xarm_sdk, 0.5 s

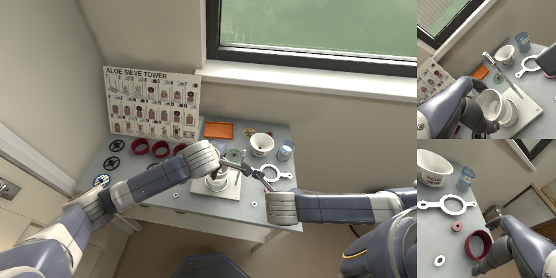R 291 -278 53, 0 0 -100, 42 -91 0, 92, tips 15 -6 125, 24 101 125, 7 100 125, -10 40 66, -21 39 59. L 421 -67 136, 0 0 -100, -92 39 0, 69, tips 15 -4 124, 24 -88 125, 6 -88 125, -10 -42 56, -22 -42 51. Base. Head -5 52. Camera 108 -8 683, 62 -5 -78, -9 -100 0
right.set_servo_cartesian([291.4, -278.1, 53.4, -179.8, -0.1, 25.0])
right.set_gripper_position(814)
right.move_thumb(14.9, -6.5, 124.7)
right.move_index(23.9, 100.6, 125.2)
right.move_middle(6.5, 100.3, 125.3)
right.move_ring(-9.9, 40.2, 65.8)
right.move_little(-21.4, 38.9, 59.4)
left.set_servo_cartesian([421.4, -66.5, 136.1, -180.0, 0.0, -112.7])
left.set_gripper_position(614)
left.move_thumb(15.3, -3.7, 124.5)
left.move_index(24.0, -88.3, 125.3)
left.move_middle(6.3, -87.7, 124.9)
left.move_ring(-10.3, -41.8, 56.0)
left.move_little(-21.9, -41.5, 50.9)
base.move(0.0, 0.0, 0.0)
head.move(-5.1, 51.6)

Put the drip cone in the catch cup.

right.set_servo_cartesian([291.4, -278.2, 53.3, -179.8, -0.1, 25.0])
right.set_gripper_position(812)
right.move_thumb(15.2, -6.4, 124.8)
right.move_index(23.8, 100.5, 125.3)
right.move_middle(6.6, 100.2, 125.4)
right.move_ring(-9.9, 40.2, 65.6)
right.move_little(-21.0, 39.0, 59.0)
left.set_servo_cartesian([420.4, -64.8, 116.7, -179.9, -0.4, -112.7])
left.set_gripper_position(485)
left.move_thumb(15.3, -15.0, 124.7)
left.move_index(23.5, -81.8, 125.3)
left.move_middle(6.3, -82.2, 124.3)
left.move_ring(-10.5, -42.0, 55.8)
left.move_little(-21.5, -41.5, 50.8)
base.move(-0.1, 0.0, 0.0)
